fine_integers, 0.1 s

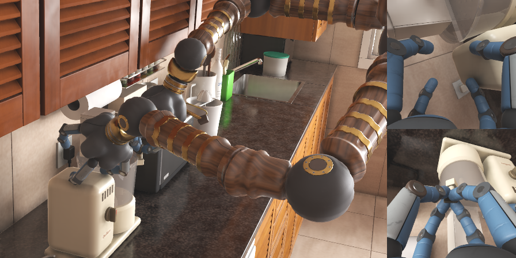R 697 166 235, 36 14 -92, 45 84 30, 11, tips 0 -16 176, 8 -3 171, -6 15 176, -16 2 177. L 767 352 261, 65 -46 -60, -75 -33 -57, 90, tips 0 55 178, 54 0 179, 0 -54 179, -55 1 179. Camera 144 1532 801, 28 -90 -32, -95 -31 7
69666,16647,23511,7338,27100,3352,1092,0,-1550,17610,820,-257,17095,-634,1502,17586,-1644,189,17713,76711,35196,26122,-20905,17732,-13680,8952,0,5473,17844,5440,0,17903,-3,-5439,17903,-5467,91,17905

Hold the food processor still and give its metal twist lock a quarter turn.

69841,16637,23531,3854,27441,2597,0,0,-134,16700,-575,-45,16233,-1,-660,16108,677,21,16105,76676,35154,25006,-20978,17745,-13662,10539,0,6973,18144,5476,0,17911,-3,-5476,17911,-7392,500,18144
